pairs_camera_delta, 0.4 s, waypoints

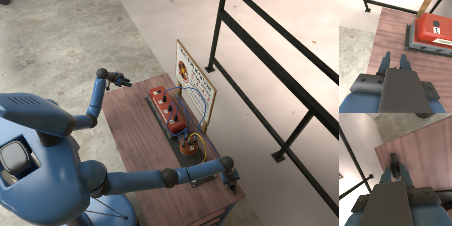R 364 424 1543, 27 71 65, -93 36 -1, 30. L -286 -210 1853, 64 18 75, 42 73 -53, 30. Base. Camera 2319, 1 -59 -81

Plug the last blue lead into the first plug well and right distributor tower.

R: position x=+2 y=+4 z=+7 rotation rx=+0.0 ry=+0.0 rz=-0.1 | L: position x=+0 y=+0 z=+0 | base forward=+0 left=+0 turn_left=+0.0
